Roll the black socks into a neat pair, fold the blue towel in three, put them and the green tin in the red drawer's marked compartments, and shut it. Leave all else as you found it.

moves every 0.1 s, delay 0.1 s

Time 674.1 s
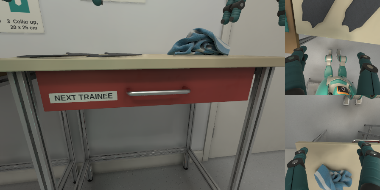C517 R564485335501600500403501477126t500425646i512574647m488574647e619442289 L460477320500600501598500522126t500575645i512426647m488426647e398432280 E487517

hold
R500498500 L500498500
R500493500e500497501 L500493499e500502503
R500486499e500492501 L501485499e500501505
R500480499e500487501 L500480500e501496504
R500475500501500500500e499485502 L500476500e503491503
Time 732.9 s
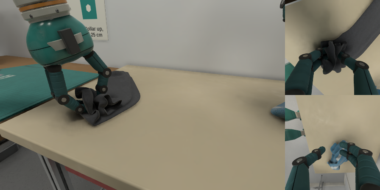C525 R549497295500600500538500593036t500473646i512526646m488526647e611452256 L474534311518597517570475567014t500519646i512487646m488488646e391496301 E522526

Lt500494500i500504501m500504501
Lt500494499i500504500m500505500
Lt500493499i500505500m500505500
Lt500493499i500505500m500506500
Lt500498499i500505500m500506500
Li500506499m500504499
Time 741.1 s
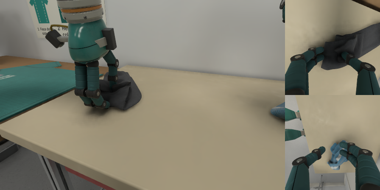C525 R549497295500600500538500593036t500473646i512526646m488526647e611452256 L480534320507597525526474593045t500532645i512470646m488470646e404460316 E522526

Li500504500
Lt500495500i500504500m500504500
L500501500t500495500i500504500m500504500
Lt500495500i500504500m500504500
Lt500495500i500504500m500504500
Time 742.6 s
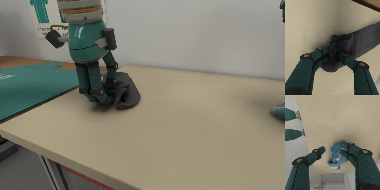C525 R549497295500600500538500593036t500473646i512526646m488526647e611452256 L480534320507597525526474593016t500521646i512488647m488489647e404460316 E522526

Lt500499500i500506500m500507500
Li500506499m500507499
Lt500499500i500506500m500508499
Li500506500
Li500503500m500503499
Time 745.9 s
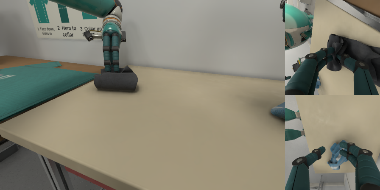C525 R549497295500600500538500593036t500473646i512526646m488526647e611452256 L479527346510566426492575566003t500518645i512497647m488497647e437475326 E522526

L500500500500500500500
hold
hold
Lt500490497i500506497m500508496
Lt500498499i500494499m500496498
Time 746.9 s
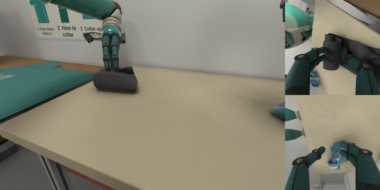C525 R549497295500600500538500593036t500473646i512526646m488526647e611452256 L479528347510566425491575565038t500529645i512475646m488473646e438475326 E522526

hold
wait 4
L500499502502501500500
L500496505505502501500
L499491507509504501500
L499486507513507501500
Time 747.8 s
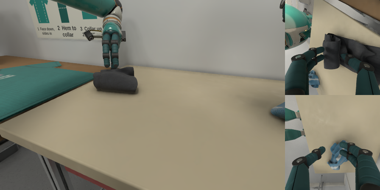C525 R549497295500600500538500593036t500473646i512526646m488526647e611452256 L479527348508570429492572569042t500530645i512471646m488471646e438474326 E522526

L499483505516508501500
L500482501517508501500
L499485495518506501500
L498490486518503500500
L497495478518500500500
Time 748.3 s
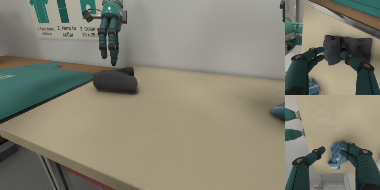C525 R549497295500600500538500593036t500473646i512526646m488526647e611452256 L478519349499588453501547588042t500530645i512471646m488471646e427462325 E522526

L497498473518498500500
L497500470518498500500
L497501468518498500500
L497501468518498500500
L496502469518498500500
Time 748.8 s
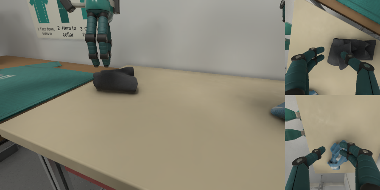C525 R549497295500600500538500593036t500473646i512526646m488526647e611452256 L476519334500599487498513599042t500530645i512471646m488471646e408454317 E522526

L497502475514499500500e486490490
L499501487507499500500
hold
L500500500
hold
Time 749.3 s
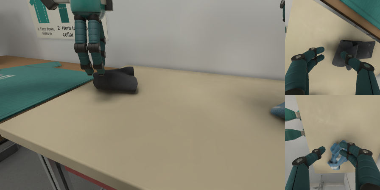C525 R549497295500600500538500593036t500473646i512526646m488526647e611452256 L475519327500600504496496600042t500530645i512471646m488471646e402450313 E522526

L502503502502502500500t500502500i500498500m500498500
L507510509507506500500
L511516514510508500500
L512518515511509499500
L511518514511509499500
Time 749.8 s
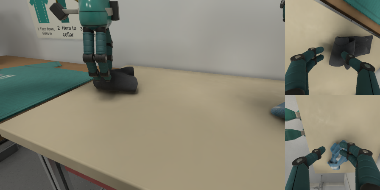C525 R549497295500600500538500593036t500473646i512526646m488526647e611452256 L479524331501599514504486599045t500532645i512470646m488469646e405452315 E522526

L510517512510508499500
L507517509508505500500
L503516505
L500513501
L500507500
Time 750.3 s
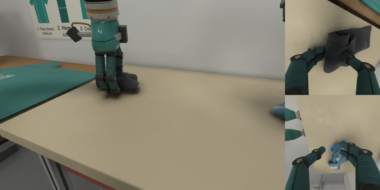C525 R549497295500600500538500593036t500473646i512526646m488526647e611452256 L482533336503596527513473595046t500532645i512469646m488469646e408457318 E522526

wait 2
Li500498501
Lt500495500i500504501m500504501
hold
Li500504500
Lt500495500i500505500m500505500
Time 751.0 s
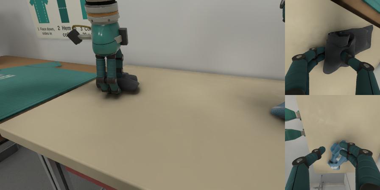C525 R549497295500600500538500593036t500473646i512526646m488526647e611452256 L483533336504596527513473595040t500530645i512473647m488472646e408458318 E522526

Lt500495500i500505500m500505500
Lt500495500i500505500m500505500
Lt500495500i500505500m500505500
Lt500499500i500505500m500505500
Li500505500m500505500
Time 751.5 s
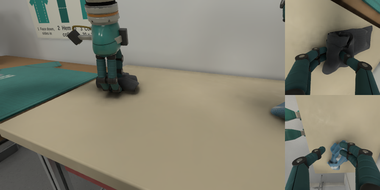C525 R549497295500600500538500593036t500473646i512526646m488526647e611452256 L483533337504596528513472595030t500526646i512479647m488479647e408458318 E522526

Li500505500m500505500
Li500506500m500505500
Li500506500m500505500
Li500506500m500506500
Li500506500m500506500
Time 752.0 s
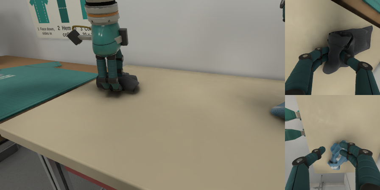C525 R549497295500600500538500593036t500473646i512526646m488526647e611452256 L483533336504596528513472595025t500527646i512486647m488485647e408458318 E522526

Li500506499m500506499
Li500507499m500507499
Lt500498499i500507499m500507499
hold
Lt500498500i500506500m500505500
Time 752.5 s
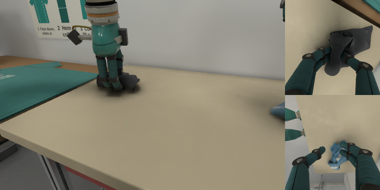C525 R549497295500600500538500593036t500473646i512526646m488526647e611452256 L483533336504596528513472595019t500528646i512492647m488492647e408458318 E522526

Lt500499500i500506500m500505500
Li500507499m500505500
Lt500497499i500503498m500502499
Lt500492498i500506497m500505498
Lt500486497i500509496m500507496
Lt500484496i500511495m500509495
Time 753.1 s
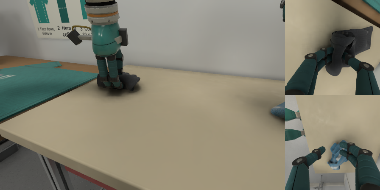C525 R549497295500600500538500593036t500473646i512526646m488526647e611452256 L483533336504596528513472595016t500529646i512496647m488496647e408458318 E522526

Lt500486496
hold
Lm500507497
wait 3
L499495503492499501500
L499488506485498502500
L499485508482497502500
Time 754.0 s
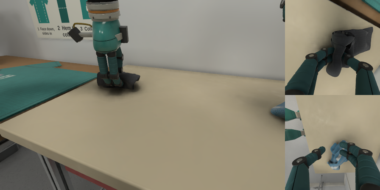C525 R549497295500600500538500593036t500473646i512526646m488526647e611452256 L482532337503598521513479597011t500526645i512498646m488498646e408458318 E522526

L500485508482496501500i500508496
L500486509482496501500
L500487510482497502500e515497506
L500488514483496501500
L500490518483494501500
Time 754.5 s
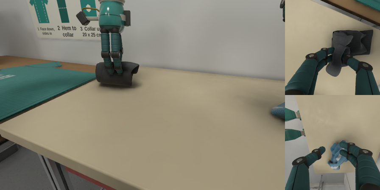C525 R549497295500600500538500593036t500473646i512526646m488526647e611452256 L482525341499599487507513599011t500526645i512498646m488497646e413456320 E522526

L499495523484493501500
L498499527484493500500
L498504529485493499500
L498508529487494500500
L498510526490495500500
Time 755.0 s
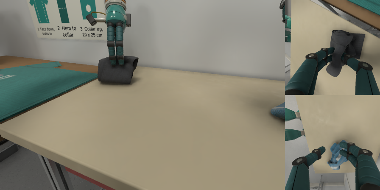C525 R549497295500600500538500593036t500473646i512526646m488526647e611452256 L482523354503591458495542591011t500525645i512498646m488497646e426461325 E522526

L498511522493496500500
L498511518494496500500
L499507510
hold
L499500501
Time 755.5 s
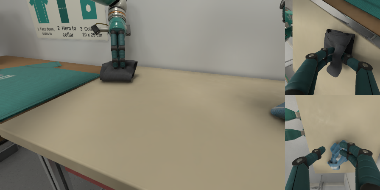C525 R549497295500600500538500593036t500473646i512526646m488526647e611452256 L481528362506585447490553584010t500525645i512498646m488497646e445470326 E522526

hold
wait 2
Lt500490497i500505497m500505497
Lt500496499i500492500m500492500
Lt500502501i500479501m500479501
Lt500505501i500478501m500478501
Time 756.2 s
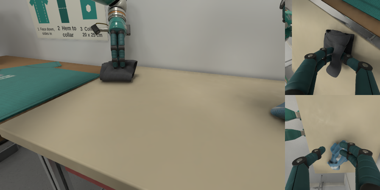C525 R549497295500600500538500593036t500473646i512526646m488526647e611452256 L481528363506585448490552585014t500525645i512494646m488493646e445470326 E522526

Lt500506501i500477500m500477500
Li500487499m500488499
Li500494500m500495500
Li500499500
hold
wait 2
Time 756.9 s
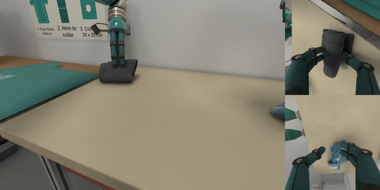C525 R549497295500600500538500593036t500473646i512526646m488526647e611452256 L481528363506585448490552585043t500531646i512470647m488471647e445470326 E522526

hold
L500498502501501500500
L499495506504502500500
L499488508508504501500
L499480508512506501500
L499477503516506501500
L498480495517504501500
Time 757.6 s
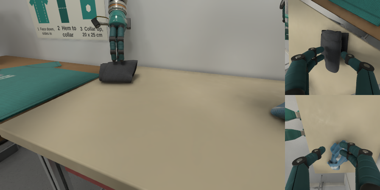C525 R549497295500600500538500593036t500473646i512526646m488526647e611452256 L481523366502591458495542590043t500531646i512470647m488471647e441464326 E522526

L496485488518501501500
L495490484518499500500
L495493481518498500500
L495494479518498500500
L497495483514499500500
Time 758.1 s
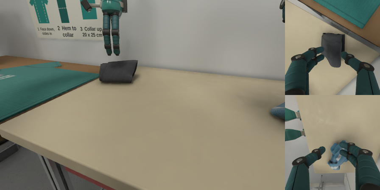C525 R549497295500600500538500593036t500473646i512526646m488526647e611452256 L479516361500599487496513599043t500531646i512470647m488471647e419453321 E522526

hold
L500500498
hold
hold
L500500500500500500500 B500498500
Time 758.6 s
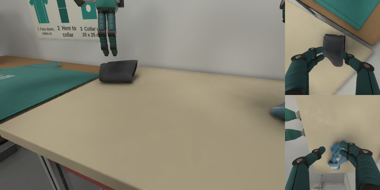C526 R549497295500600500538500593036t500473646i512526646m488526647e611452256 L477514356500600504495496600043t500531646i512470647m488471647e412451318 E522526

B499492500
B499484499
B499476498
B499471498
B499470498
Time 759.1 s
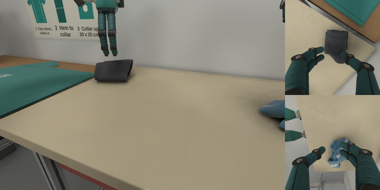C525 R549497295500600500538500593036t500473646i512526646m488526647e611452256 L478515356500600504495496600043t500531646i512470647m488471647e412451319 E522526

B499472498
B499476499
B499482499
B500490499
hold
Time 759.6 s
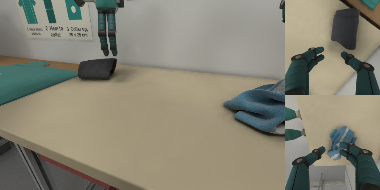C525 R549497295499600500538500593036t500473646i512526646m488526647e611452256 L477514356500600504495496600043t500531646i512470647m488471647e412451319 E522526

hold
hold
hold
hold
hold
